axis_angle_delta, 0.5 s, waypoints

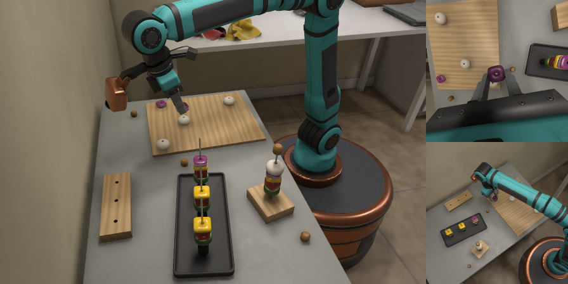R 563 388 173, -27 -15 -95, -48 88 0, 33. Camera 397 1142 660, 8 -78 -63, -100 -9 0

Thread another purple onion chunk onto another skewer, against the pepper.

position: -3.1 13.0 5.5; rotation: 0.02 -0.01 -1.00 13.9; gripper: 2.8
